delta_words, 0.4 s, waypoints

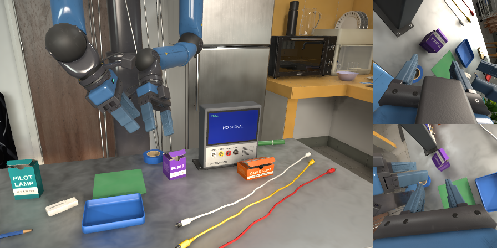R -131 205 629, 49 82 29, 13 26 -96, 48. L -73 254 704, 20 77 -61, -52 -44 -73, 74. Base. Camera 366, 0 32 95, 100 0 0

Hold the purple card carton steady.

R right 70 down 10 near 10 ccw 10 tipright 12 L right 5 down 30 away 10 tipaway 1 cw 15 tipright 20 B500500500
